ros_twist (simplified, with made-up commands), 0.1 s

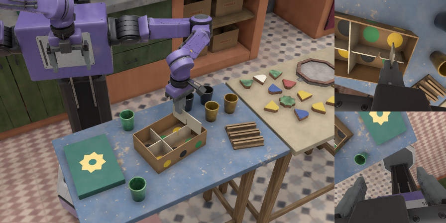R 355 49 346, 0 0 -100, 0 -100 0, 94. L 396 400 143, 0 1 -100, -54 84 1, 2. Base. Camera 1323 226 1010, -72 10 -68, 14 99 -1

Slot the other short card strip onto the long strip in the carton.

right_twist: {linear: {x: 0.000, y: 0.000, z: 0.000}, angular: {x: 0.00, y: 0.00, z: 0.00}}
right_gripper: {position: 0.094}
left_twist: {linear: {x: 0.000, y: -0.036, z: 0.000}, angular: {x: 0.00, y: 0.00, z: 0.00}}
left_gripper: {position: 0.001}
cmd_vel: {linear: {x: 0.000, y: 0.000}, angular: {z: 0.00}}
